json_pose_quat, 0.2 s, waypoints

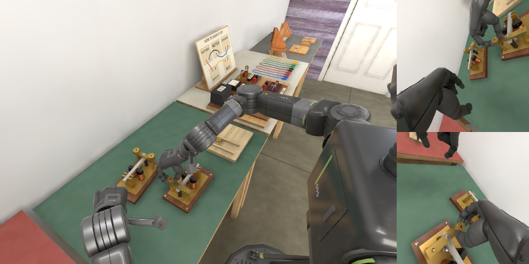R 498 -61 103, 0 0 -100, 97 24 0, 15, tips 17 31 124, 25 61 125, 6 61 125, -10 43 56, -22 42 51. L 571 130 162, 33 2 -94, -45 88 -14, 25, tips 15 -19 124, 15 -74 125, 6 -44 75, -10 -40 66, -21 -39 60. Base. Camera 268 327 713, 23 -71 -66, -95 -32 0
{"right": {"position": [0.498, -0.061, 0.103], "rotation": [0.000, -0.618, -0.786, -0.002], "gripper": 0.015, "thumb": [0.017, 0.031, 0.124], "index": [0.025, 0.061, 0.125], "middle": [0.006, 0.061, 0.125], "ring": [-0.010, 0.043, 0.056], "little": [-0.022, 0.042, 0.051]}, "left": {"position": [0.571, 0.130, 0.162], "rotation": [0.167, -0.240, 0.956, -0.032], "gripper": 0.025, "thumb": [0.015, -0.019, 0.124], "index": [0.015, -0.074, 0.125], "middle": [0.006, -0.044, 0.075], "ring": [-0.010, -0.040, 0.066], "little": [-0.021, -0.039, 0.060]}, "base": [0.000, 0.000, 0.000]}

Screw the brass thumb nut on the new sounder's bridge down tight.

{"right": {"position": [0.498, -0.060, 0.104], "gripper": 0.000, "thumb": [0.024, 0.060, 0.111], "index": [0.021, 0.047, 0.120], "middle": [0.005, 0.046, 0.118], "little": [-0.021, 0.042, 0.051]}, "left": {"rotation": [0.167, -0.240, 0.956, -0.031], "middle": [0.007, -0.043, 0.074]}}
